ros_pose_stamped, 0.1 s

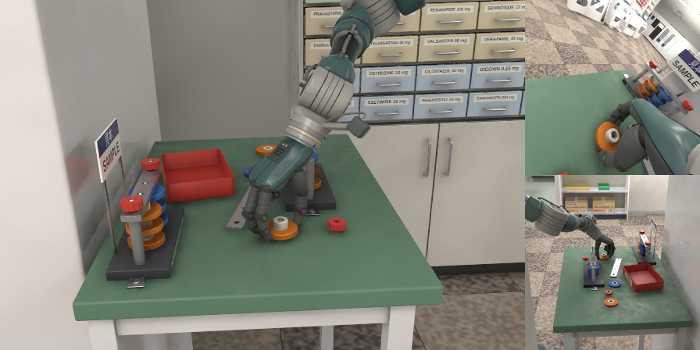R 522 171 18, -1 -1 -100, 79 62 -2, 48, tips 14 13 124, 24 76 125, 6 77 125, -10 43 56, -22 41 51. Camera 452 920 406, 12 -92 -37, -99 -12 -3
pose: {position: {x: 0.5222, y: 0.1713, z: 0.0181}, orientation: {x: -0.436, y: -0.900, z: 0.007, w: 0.004}}
gripper: {position: 0.0482}
thumb: {thumb_x: 0.0141, thumb_y: 0.0134, thumb_z: 0.1244}
index: {index_x: 0.0237, index_y: 0.0760, index_z: 0.1255}
middle: {middle_x: 0.0064, middle_y: 0.0772, middle_z: 0.1252}
ring: {ring_x: -0.0099, ring_y: 0.0432, ring_z: 0.0557}
little: {little_x: -0.0217, little_y: 0.0414, little_z: 0.0513}

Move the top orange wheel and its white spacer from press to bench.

pose: {position: {x: 0.5233, y: 0.1705, z: 0.0169}, orientation: {x: -0.437, y: -0.899, z: 0.007, w: 0.003}}
gripper: {position: 0.0333}
thumb: {thumb_x: 0.0148, thumb_y: 0.0334, thumb_z: 0.1214}
index: {index_x: 0.0226, index_y: 0.0658, index_z: 0.1241}
middle: {middle_x: 0.0066, middle_y: 0.0681, middle_z: 0.1231}
ring: {ring_x: -0.0102, ring_y: 0.0427, ring_z: 0.0556}
little: {little_x: -0.0212, little_y: 0.0410, little_z: 0.0517}
